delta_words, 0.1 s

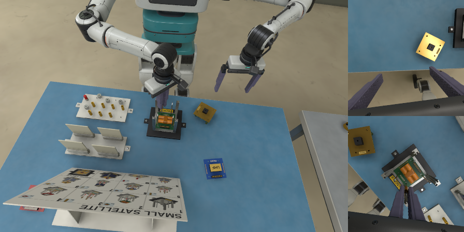R 2 645 439, 0 100 0, -76 0 -64, 10. L 307 614 518, 0 100 0, -100 0 -2, 128. Base. Camera 1603, 7 86 51, 100 -8 0

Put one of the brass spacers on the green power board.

R left 1 down 27 near 1 tipaway 0 close 10 L right 0 B500500500
